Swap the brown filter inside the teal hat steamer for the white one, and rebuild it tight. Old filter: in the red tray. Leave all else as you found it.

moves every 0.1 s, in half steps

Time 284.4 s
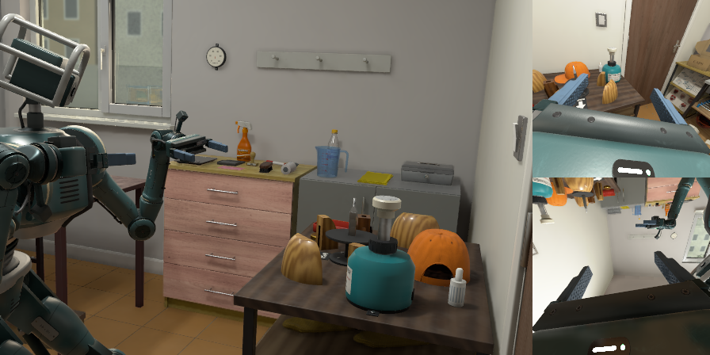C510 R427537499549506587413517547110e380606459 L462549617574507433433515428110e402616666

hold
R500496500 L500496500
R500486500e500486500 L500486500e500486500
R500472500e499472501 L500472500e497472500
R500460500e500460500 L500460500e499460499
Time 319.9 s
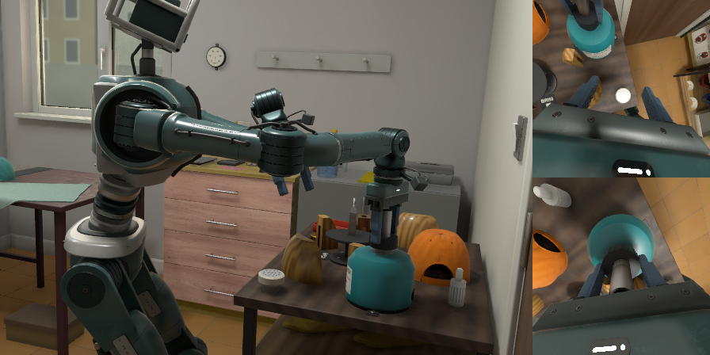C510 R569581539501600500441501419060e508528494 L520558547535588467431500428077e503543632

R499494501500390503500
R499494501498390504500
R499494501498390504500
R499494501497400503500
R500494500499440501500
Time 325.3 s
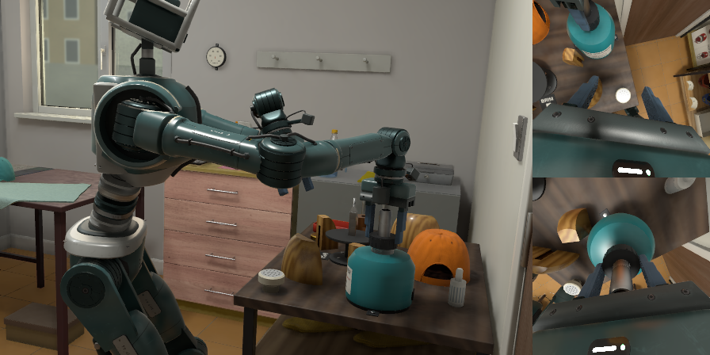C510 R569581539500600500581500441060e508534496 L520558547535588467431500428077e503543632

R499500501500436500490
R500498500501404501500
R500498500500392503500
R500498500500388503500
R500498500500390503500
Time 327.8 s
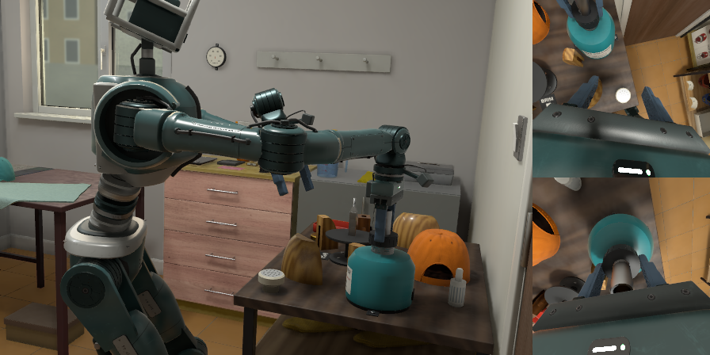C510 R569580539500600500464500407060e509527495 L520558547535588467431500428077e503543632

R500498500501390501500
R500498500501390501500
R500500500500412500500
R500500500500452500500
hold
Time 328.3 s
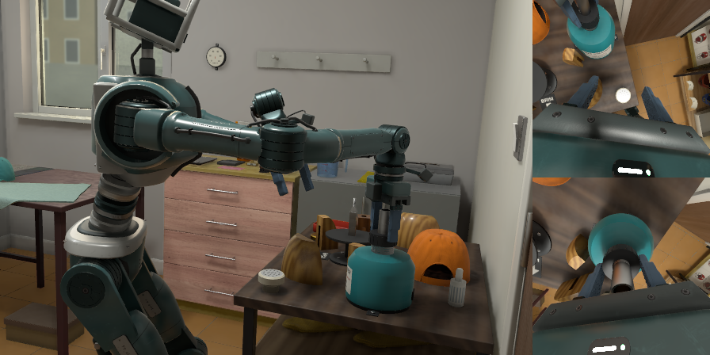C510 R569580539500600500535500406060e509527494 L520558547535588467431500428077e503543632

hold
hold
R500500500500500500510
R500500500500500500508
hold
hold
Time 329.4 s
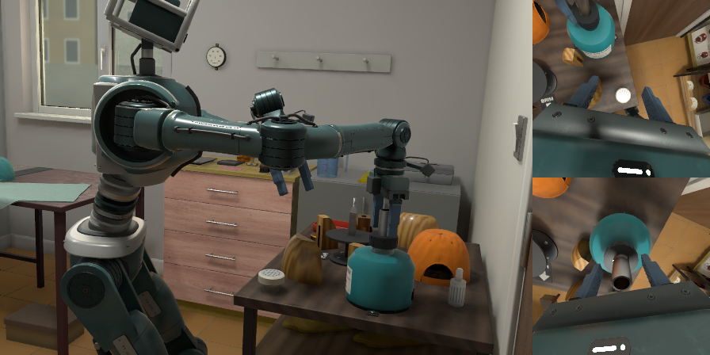C510 R569576539500600500520500402068e509525494 L520558547535588467431500428077e503543632

R500474500500526500500
R500480500500522500500
R500490500
hold
R500500500500500500500
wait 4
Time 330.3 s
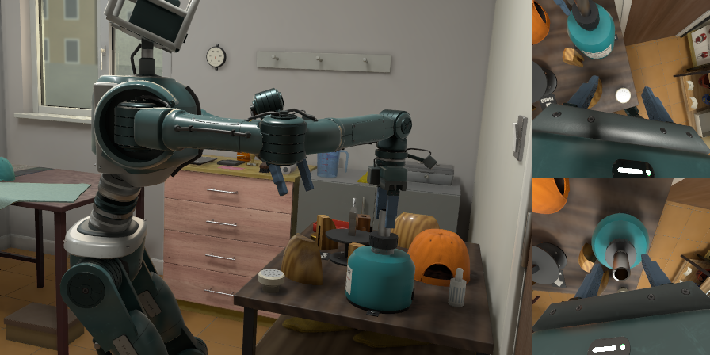C510 R569572539500600500506500400068e509523495 L520558547535588467431500428077e503543632

R500500500500500500460
R500500500500500500460
R500500500500500500460
R500500500500500500460
R500500500500500500460
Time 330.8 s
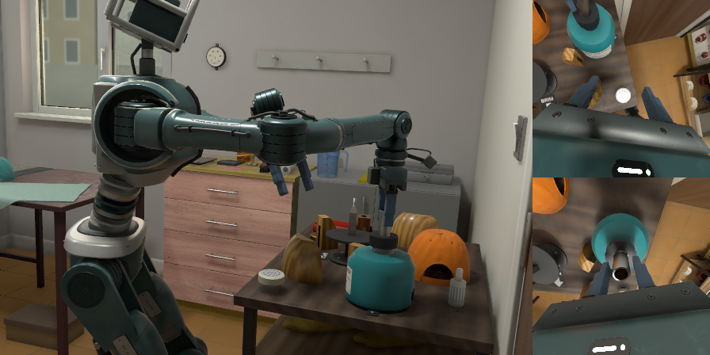C510 R569572539500600500505500400035e509523495 L520558547535588467431500428077e503543632

R500500500500500500461
hold
hold
R500498500500498500500
R500492500500494500500
R500486500500490500500
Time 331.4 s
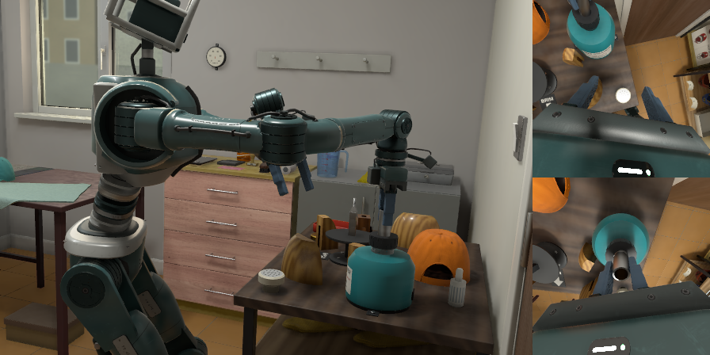C510 R569572539500600501507501400026e509523494 L520558547535588467431500428077e503543632

R500478500500486500500
R500470500499482499500
R499464501499480499500
R497470500499482501500
R500474500500488500500
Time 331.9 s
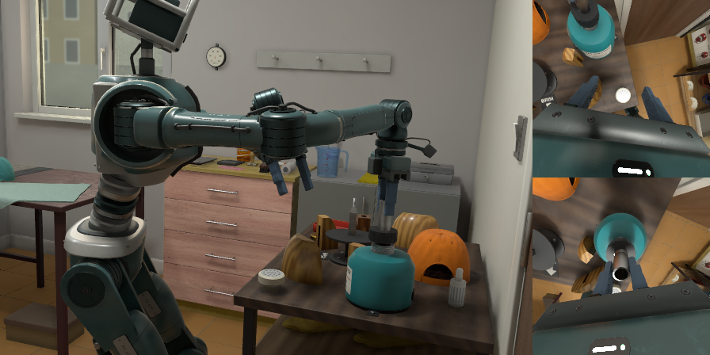C510 R569566539500600500521500402026e509520495 L520558547535588467431500428077e503543632

R501468499500492500500
R499460499
R499464501
R501482501
R500496500
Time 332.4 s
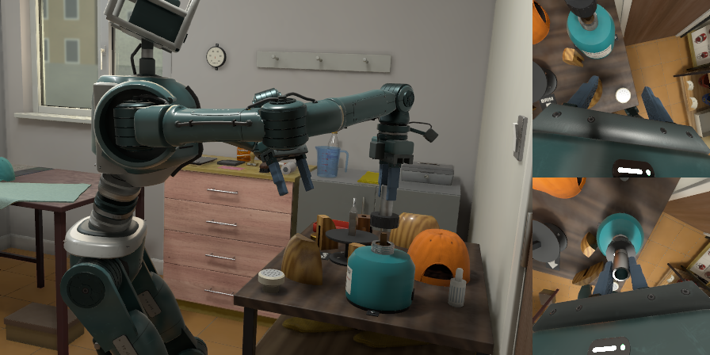C510 R569557539500600500526500404026e509516496 L520558547535588467431500428077e503543632

hold
hold
hold
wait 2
R502498485500506494500 L500500500500500500467
R504496466502512487500 L503500500
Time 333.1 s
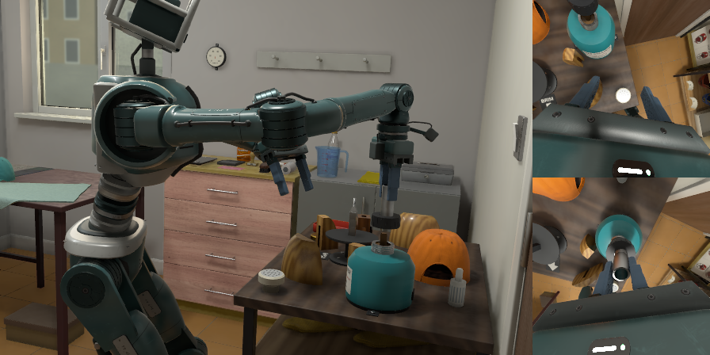C510 R569557537503600500523499403026e509516495 L520558547535588467431500428069e503543632

R503496451503518483500 L519504496499498499500
R504496445501520480500 L537510493499496499500
R505494438501522477500 L553516492499494499500
R505494432501524477500 L563516488499494499500
R506492429502524476500 L576518487499494499500
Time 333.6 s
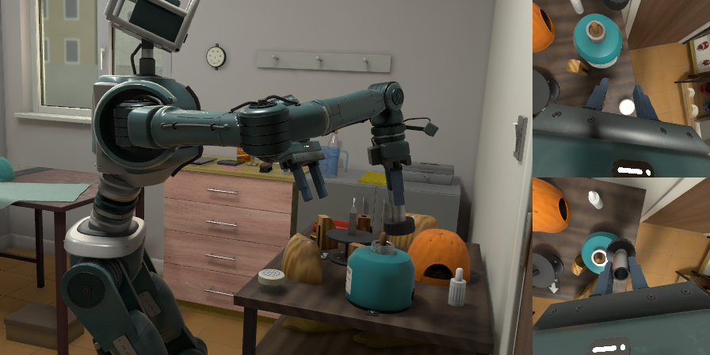C510 R571556520522597499503498400026e501518478 L533562545537587468434500425044e503543631

R504492431502524476500 L583520486497492497500
R504492431502524476500 L588522486497492497500
R504492434501524477500 L587522485499492496500
R505492438502522479500 L583520486499492496500
R504492445502520482500 L573518487497492497500
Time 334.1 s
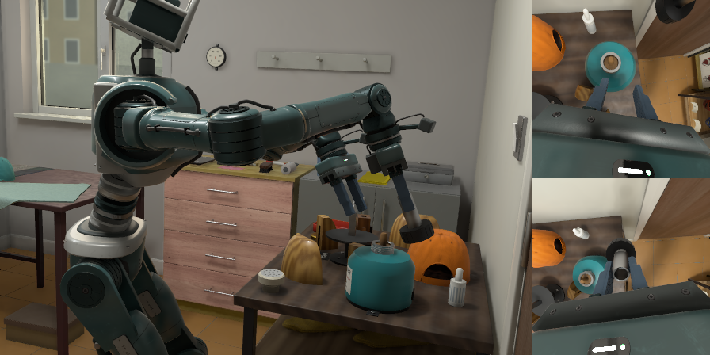C510 R572554502542591494481502402026e490520465 L556568541541586469440500420044e503541625

R502492449501518483500 L561514490497494497500
R502494455501514483500 L551510491497494497500
R501496475500508489500 L544508492
R500498492500504497500 L537508493499496499500
L521506497
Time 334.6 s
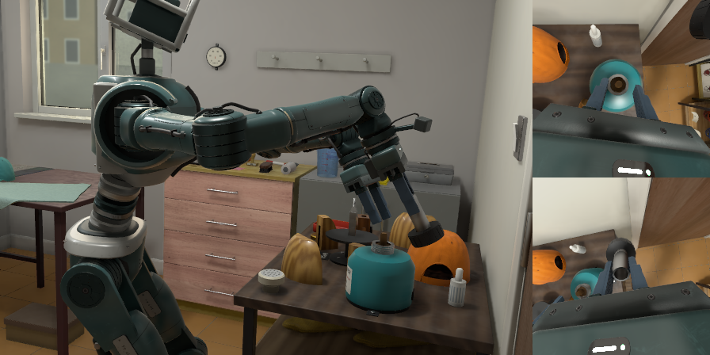C510 R573553495549587491473505404026e484521460 L568571539543585470443500418044e502538616

hold
L500498500
hold
hold
L500500500
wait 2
L503514497500500500483
L507528493
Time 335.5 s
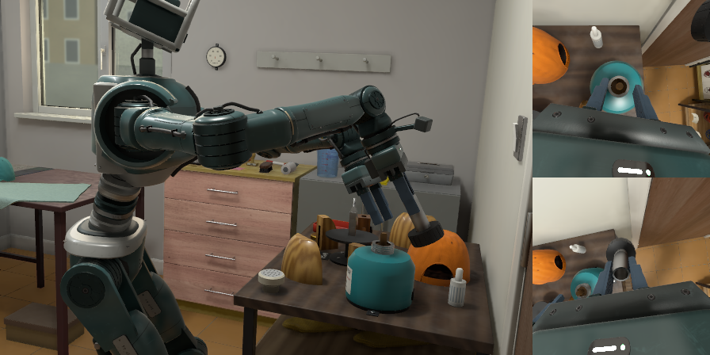C510 R573553495549587490473505404026e484521460 L569572539543585470444500417040e502538616

L506534495
L503534497
L501530499
L501524499
L500514500
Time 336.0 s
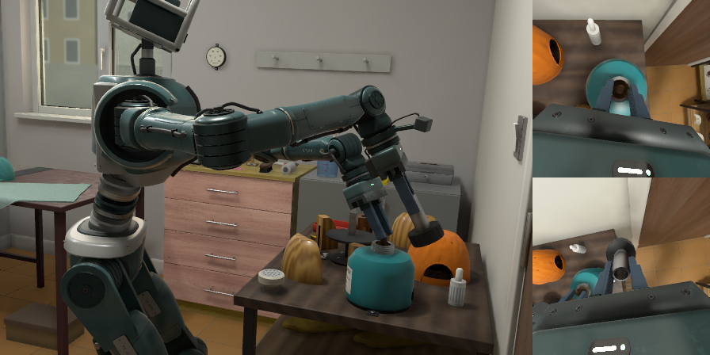C510 R573553495549587491473505404026e484521460 L570581538543585470444500417027e501541614

hold
hold
hold
L500500500500500500473
hold
hold
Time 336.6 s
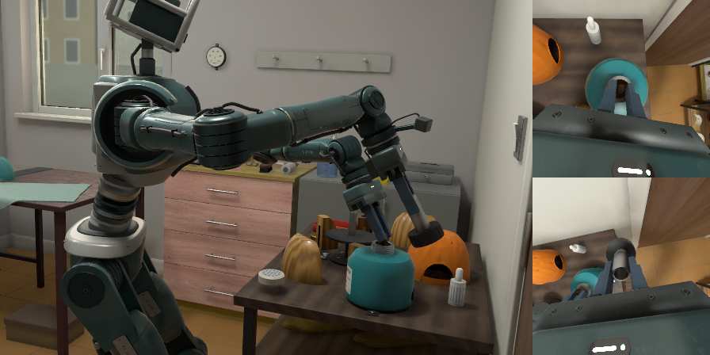C510 R573553495549587491473505404026e484521460 L570581538543585470444500417014e501541614

hold
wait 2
L499492499
L499478499
L499460499
L497438500
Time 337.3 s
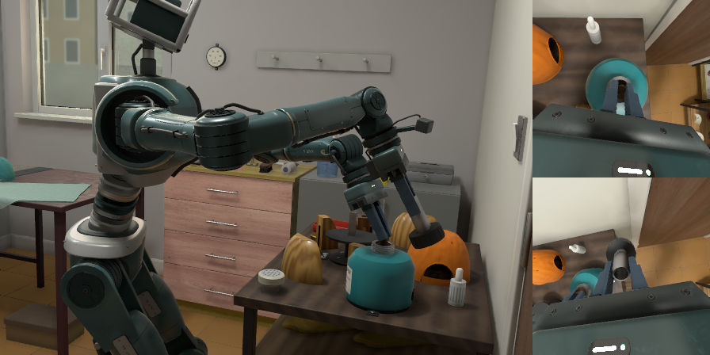C510 R573554495549587491472505404026e484521460 L570581538542586471444500417013e501540613

L497422500
L497418500
L494404503e506466497
L494400503e504462496
L494408508e506460500
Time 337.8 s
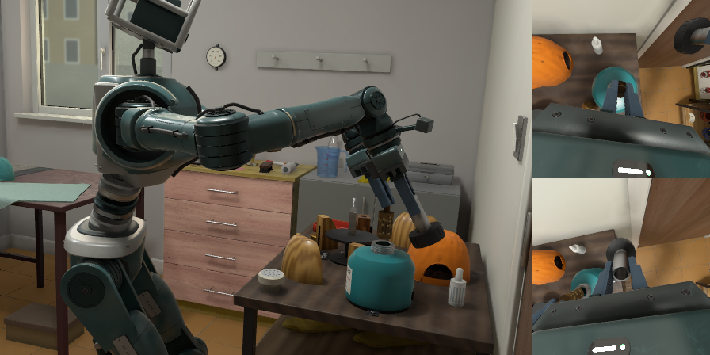C510 R573553495549587491473505404026e484521460 L570558538544585469443499418013e502531613

L496440522503496500500e507466510
L500458544501490501500
L496468572500486500500
L493474596500482500500
L494478606500480503500
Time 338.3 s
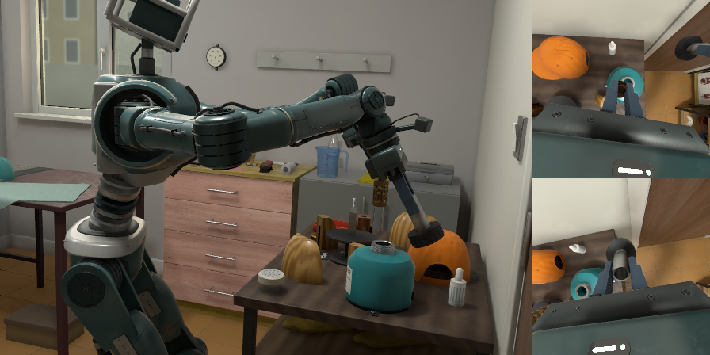C510 R573554495549587491473505404026e484521460 L568546553547584474451500413013e505527625

L494478609500480503500
L493478610501480501500
L491480611501478501500
L493484610501478501500
L493490610500478503500
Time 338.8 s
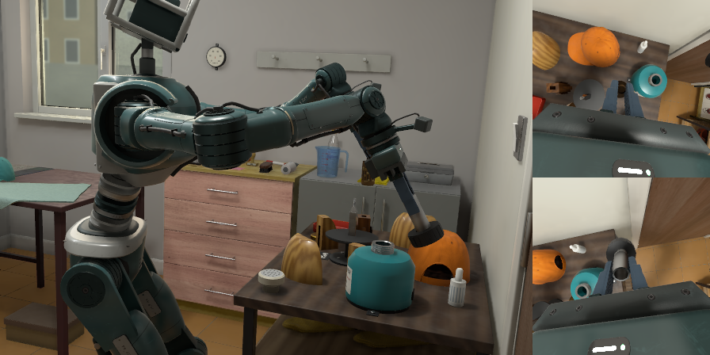C510 R573553495549587491473505404026e484521460 L566539582551585484469500405013e505529647

L494496612499478501500e480524576
L494504612500480500500e477528570
L493510610501480501500e473522571
L491516611501478501500e466518578
L493524610500478500500e462522574
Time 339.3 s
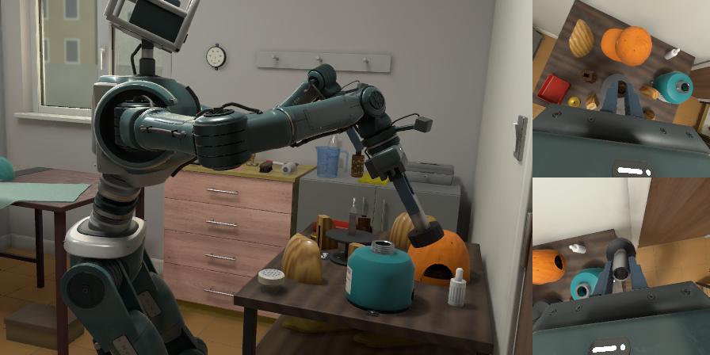C510 R573554495549587491473505404026e484521460 L564541612553585494489500401013e498534667

L493530607500480500500e459524568
L493536604501480501500e455524566
L492540600501480501500e452524560
L493546599500480500500e448522559
L492550597500482500500e445520556
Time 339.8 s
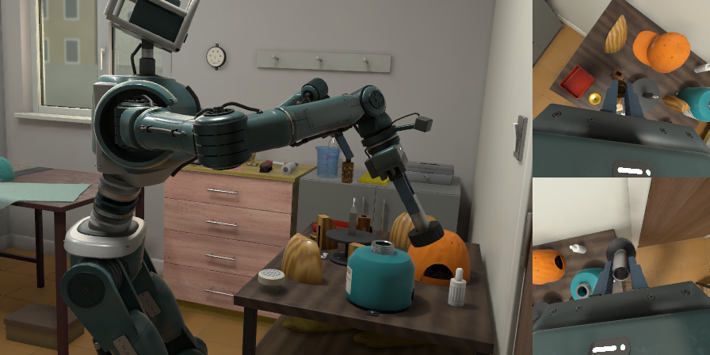C510 R573553495549587491473505404026e484521460 L562551641553585504508500400013e486540684

L492552597500482500500e446520550
L493552596500482500500e446518545
L492554597500480500500e446516539
L494552593500482500500e449514533
L492554586500484500500e454510529
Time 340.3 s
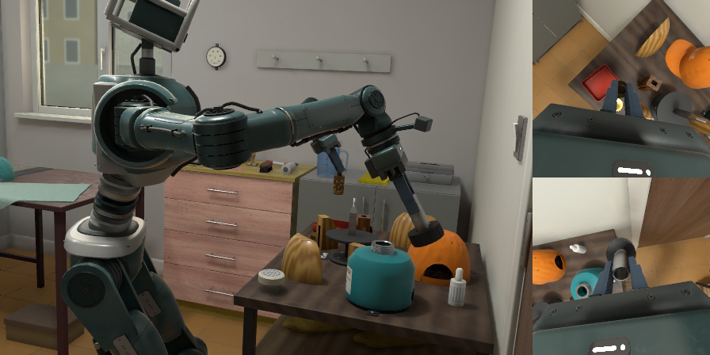C510 R573553495549587491473505404026e484521460 L559564664552585512523500403013e471545696

L493556569500486500500e462510521
L496558542500492500500e473512512
L499556520500496500500e484514504
L500554508e490514501
L499538501e494512500
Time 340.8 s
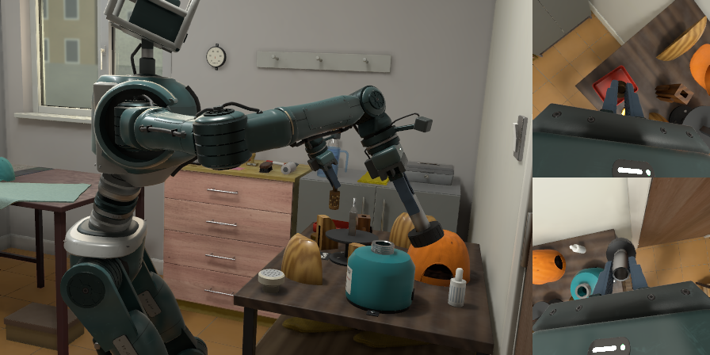C510 R573554495549587490473505404026e484521460 L558581677550585516531500405013e464548699

L499518499e499506499
Le501500499
hold
hold
L501518501
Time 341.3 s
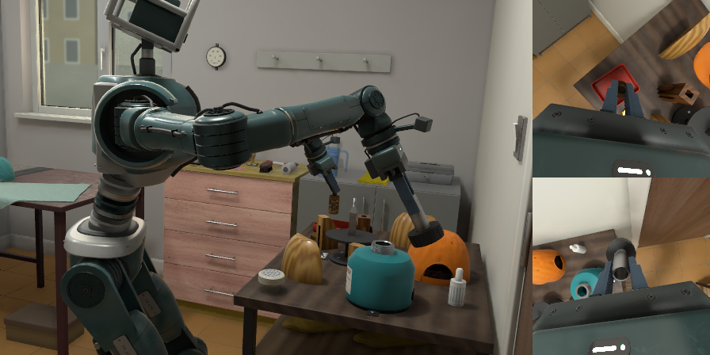C510 R573553495549587491473505404026e484521460 L558583677550585516531500405013e464549699

L503540503
L503552503
L501550501
L500540500
L499532499
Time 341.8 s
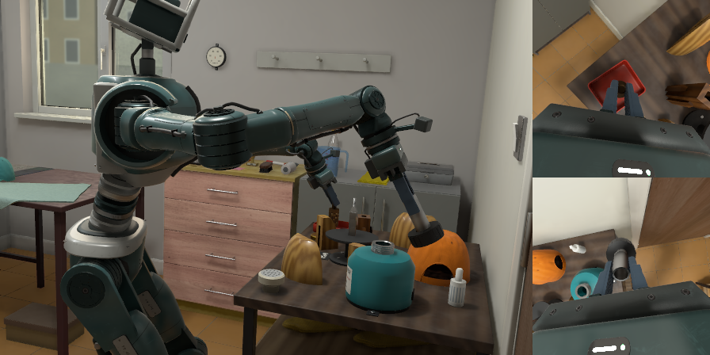C510 R573553495549587491473505404026e484521460 L559595678550585516531500405013e462553698

L500524500
L500518500
L500510500
L499508499
hold
hold
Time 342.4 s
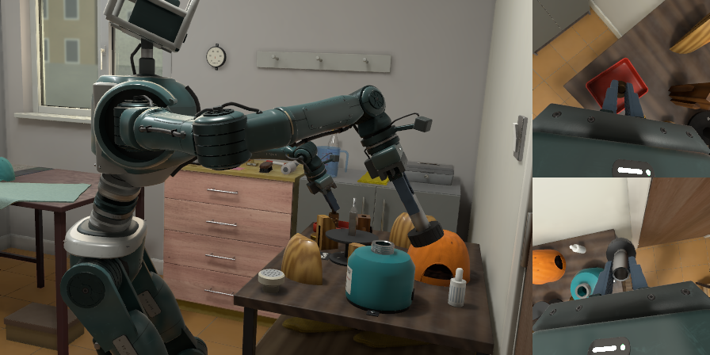C510 R572553495549587491473505404026e484521460 L559598678551584517531500405013e462554697

L497488500500500500500
hold
hold
hold
L503512500500500500521
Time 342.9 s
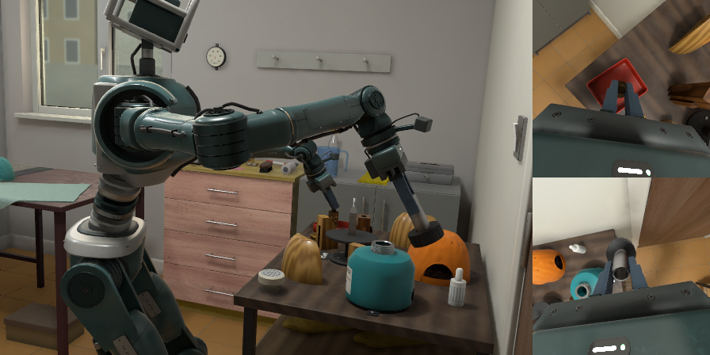C510 R573553495549587491472505404026e484521460 L559596678551585517531500405013e462553698

hold
hold
hold
hold
L501496501
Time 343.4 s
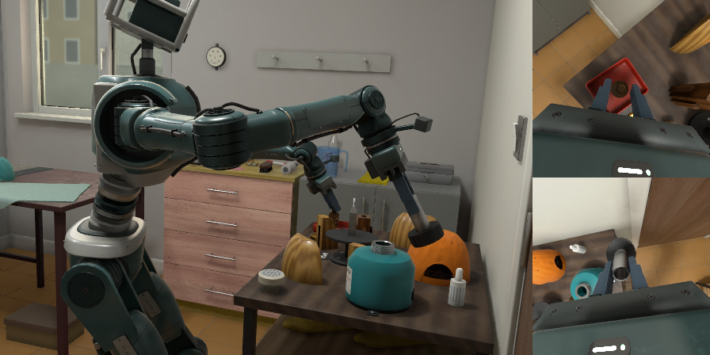C510 R573553495549587491473505404026e484521460 L559598678551585517531500405034e462554697

L501490501499500501500
L501474501
L501454501
L510438505
L522428509
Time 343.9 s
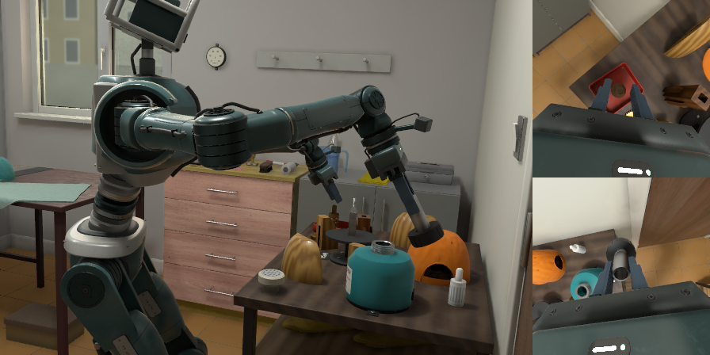C510 R573553495549587490473505404026e484521460 L560589678550585516531500405034e464551698

L536426516501498501500
L546430520
L547436522
L542444519
L535452517500498500500
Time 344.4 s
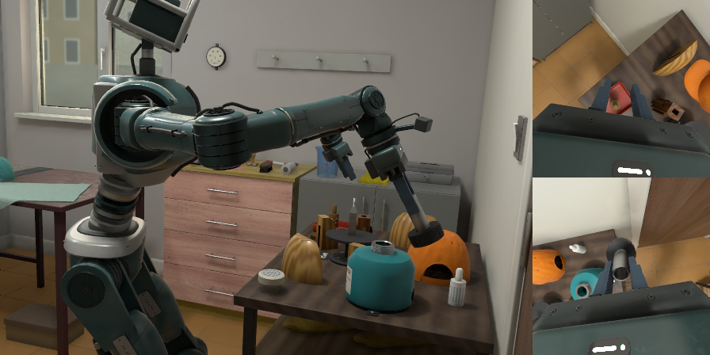C510 R573553495549587490473505404026e484521460 L571571683549585517532500405034e474544693

L531458515
L519470509
L508488503500500500500
hold
L500500500
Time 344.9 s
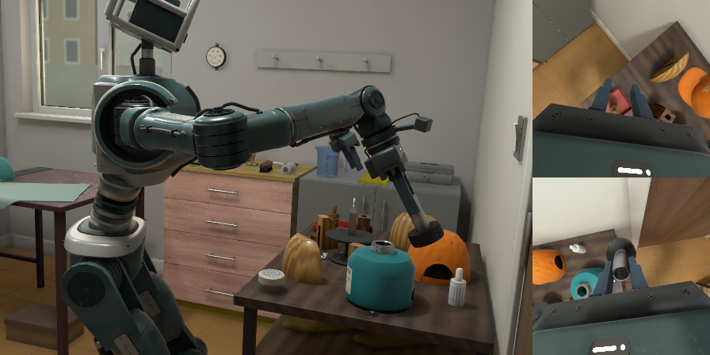C510 R573553495549587491473505404026e484521460 L575565685549586517533500406034e479541691

hold
B500499496
B500495486
B499491472
B499487459
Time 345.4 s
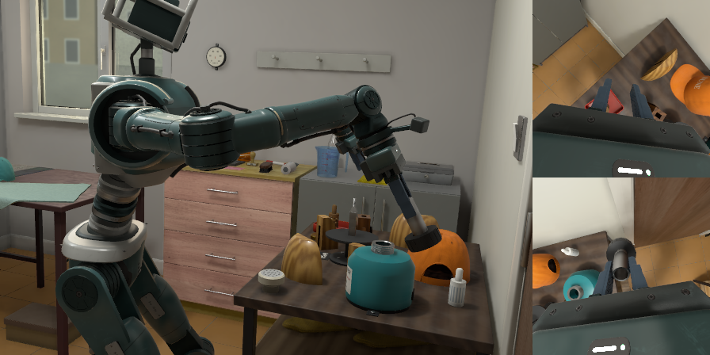C510 R568553484548587488467505406026e480521456 L581565674550586514527500404034e483541686

B499483447
B499480439
B498478432
B497476428
B497475425
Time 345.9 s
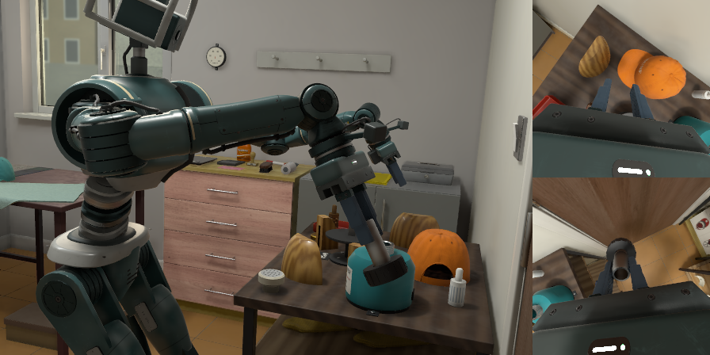C510 R539553439544587476445505417026e449521434 L599565620552586502503500400034e506541658

B498476424
B498477427
B498478430
B498480438
B498483448
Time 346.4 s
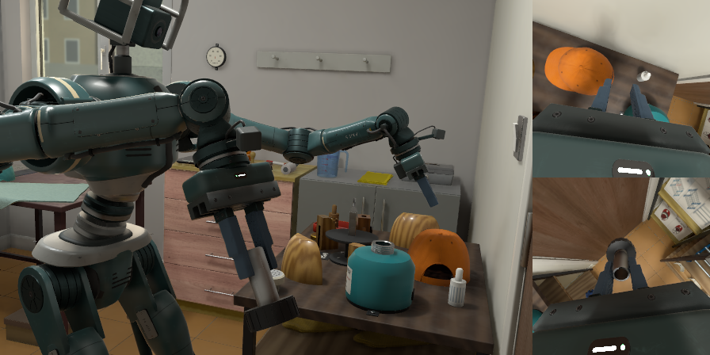C510 R498554400536587466425505434026e408521419 L603565560550586489477500403034e524541619

B499487459
B500491471
B500495484
hold
hold
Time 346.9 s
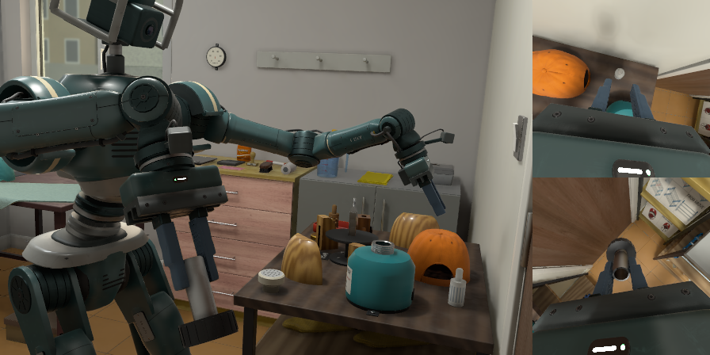C510 R485554392534587463421505439026e393521416 L601565543549586485470500405034e527541605

hold
hold
hold
hold
hold
L509514498500500500510
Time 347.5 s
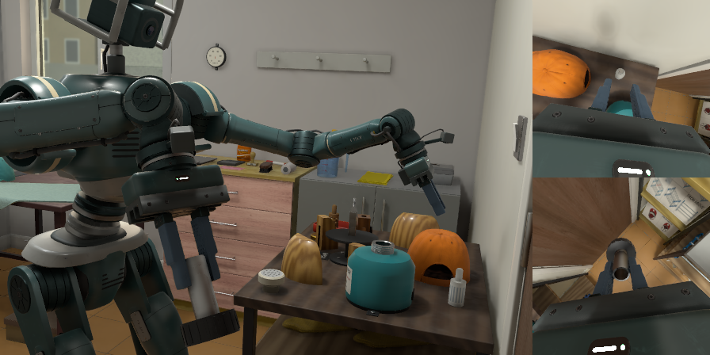C510 R485553392534587463421505439026e394521417 L601565543549586485470500405034e527541605

L519530494
L526544490
L529548487500502500500
L530550486
L532550487
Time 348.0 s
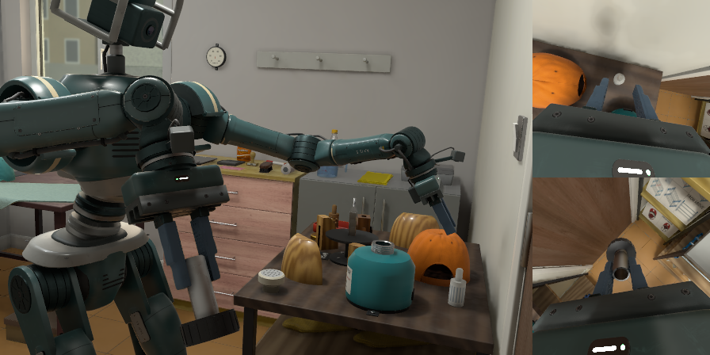C510 R485553392534587463421505439026e393521416 L608576540549586484469500405044e527544599

L526546490
L520540492
L513536496
L506532497
L501520499
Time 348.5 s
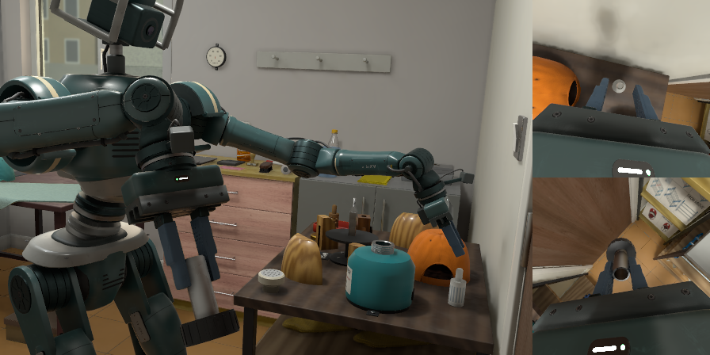C510 R485553392534587463421505439026e393521416 L613587539549586484469500405044e527546593

L500506500
hold
hold
L500500500
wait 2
L503516497500500500486
L506532495
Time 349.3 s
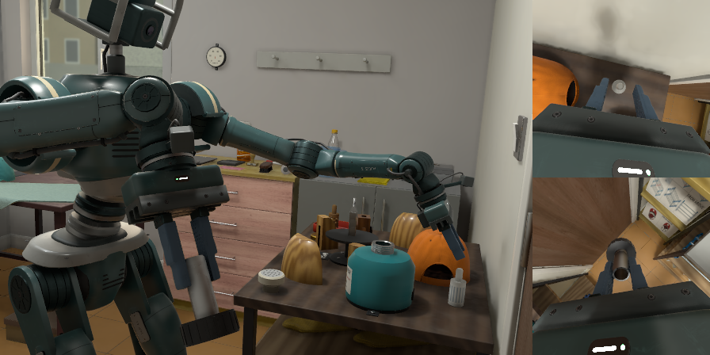C510 R485553392534587463421505439026e394521416 L613589538549586484469500405040e527547593

L506540495
L504536499
L501530499
L500524500
L500516500
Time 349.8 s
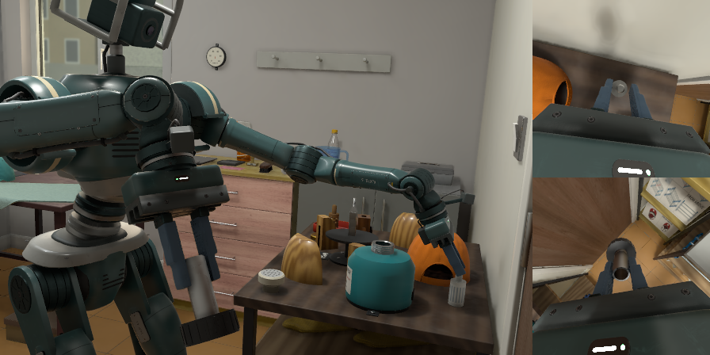C510 R485553392534587463421505439026e393521416 L614598538549586484469500405030e526550590

hold
hold
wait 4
L500500500500500500470
hold
hold
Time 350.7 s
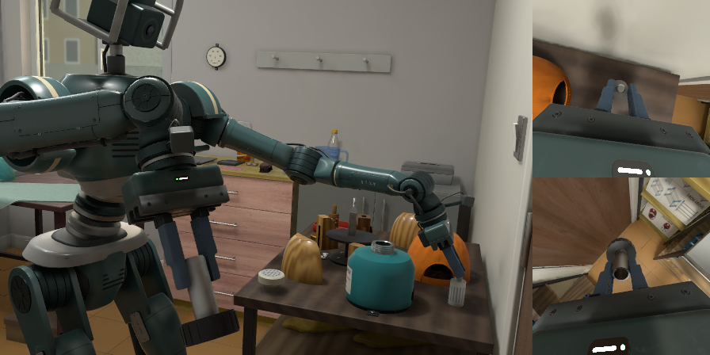C510 R485553392534587463421505439026e394521416 L614599537549586484469500405019e526550589

hold
hold
hold
L500490500
L500474500
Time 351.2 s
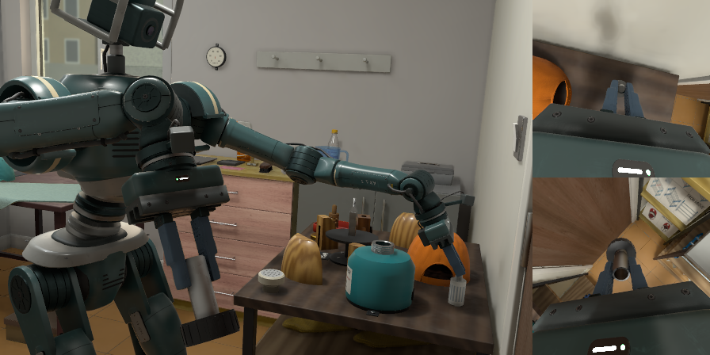C510 R485553392534587463421505439026e393521416 L614598537549586484469500405013e526550589

L497458503
L493446504
L481436512500502500500
L461432520499504501500
L445430529499504501500
